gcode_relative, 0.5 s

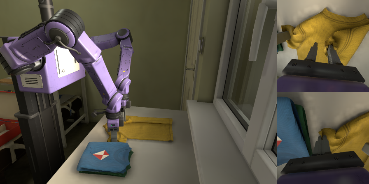R 409 -140 775, 0 0 -100, -28 96 0, 4. L 405 9 795, 1 -18 -98, -5 98 -18, 36. Base. Camera 651 -794 1258, -18 93 -33, 98 19 1

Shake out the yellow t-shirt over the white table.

T1 G91 G1 X0.0 Y0.0 Z0.0 A0.0 B0.0 C0.0 S0.0
T2 G91 G1 X0.6 Y-18.4 Z1.7 A-6.4 B-0.3 C0.0 S36.0
